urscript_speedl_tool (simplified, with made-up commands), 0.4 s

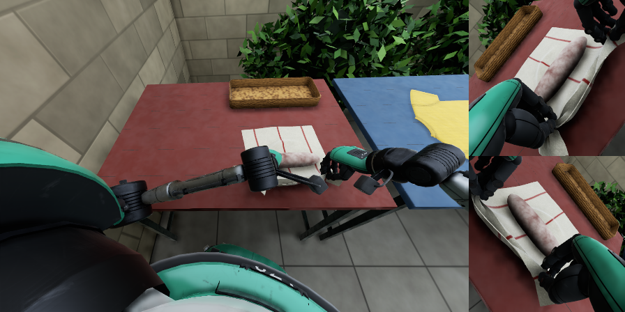R 263 438 236, 1 100 -1, -39 1 92, 0, tips 18 46 120, 21 60 126, 4 56 125, -12 51 122, -28 53 109. L 85 438 233, 0 100 -2, -36 -2 -93, 0, tips 16 -43 122, 21 -52 126, 2 -47 125, -12 -47 122, -28 -49 109. Base. Camera 512, -3 81 58, 100 4 0

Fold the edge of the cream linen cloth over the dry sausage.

right: speedl(in_tool([-0.054, 0.144, -0.087, 0.14, 0.06, -0.04]), a=5)
right: rq_move(255)
right: set_thumb([0.000, 0.000, 0.000])
right: set_index([0.000, 0.000, 0.000])
right: set_middle([0.000, 0.000, 0.000])
right: set_ring([0.000, 0.000, 0.000])
right: set_little([0.000, 0.000, 0.000])
left: speedl(in_tool([-0.057, -0.134, -0.085, -0.15, 0.07, -0.04]), a=5)
left: rq_move(255)
left: set_thumb([0.000, 0.000, 0.000])
left: set_index([0.000, 0.000, 0.000])
left: set_middle([0.000, 0.000, 0.000])
left: set_ring([0.000, 0.000, 0.000])
left: set_little([0.000, 0.000, 0.000])
set_base([0.000, 0.000, 0.000])
